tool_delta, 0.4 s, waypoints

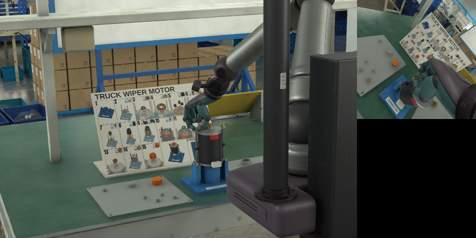R 41 486 1784, -1 100 1, -70 -2 72, 0, tips 18 36 107, 18 58 109, 6 44 67, -10 40 59, -21 40 53. Base. Camera 662, -1 24 97, 100 3 0

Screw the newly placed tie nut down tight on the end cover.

R500499502500500519500t504524483i506476481m500501496r499502497l500502498 B500500500
